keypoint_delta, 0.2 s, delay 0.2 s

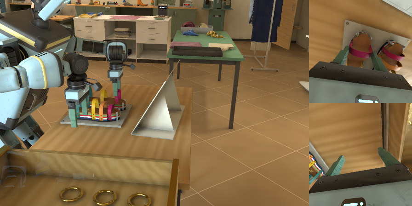R -271 471 1073, 1 100 0, -13 0 -99, 101. L -188 530 1558, 1 100 -1, -9 -1 -100, 67. Base. Camera 636, 1 35 93, 100 -2 0

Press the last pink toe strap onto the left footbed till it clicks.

R501500500 L501510498500501512498500490 B500500500
